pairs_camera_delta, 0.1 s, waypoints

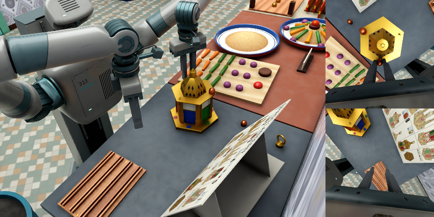R -76 28 804, 8 74 67, 23 64 -73, 42. L 102 -128 1089, 8 74 67, -91 32 -25, 22. Base. Camera 794, -8 -74 -67

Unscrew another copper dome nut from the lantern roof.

R: position x=+0 y=+0 z=+0 rotation rx=-0.2 ry=-0.4 rz=-0.1 | L: position x=-1 y=+0 z=+1 rotation rx=-2.2 ry=-20.7 rz=-18.7 grip=-6 | base forward=+0 left=+0 turn_left=+0.0
